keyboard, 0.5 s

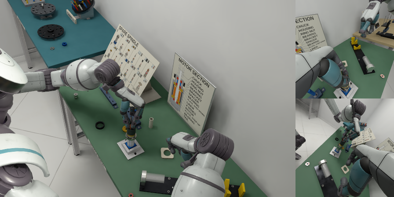R 177 924 612, 0 100 0, -50 -1 87, 27, tips 24 25 133, 25 91 135, 9 54 93. L -5 958 806, -2 90 -43, -100 -4 -3, 0, tips 22 -41 153, 26 -62 154, 9 -56 79. Base. Camera 1143, 5 70 71, 100 -7 0

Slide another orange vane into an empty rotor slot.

L> z11 thumb -1 7 0 index -2 -13 -1 middle 0 3 10
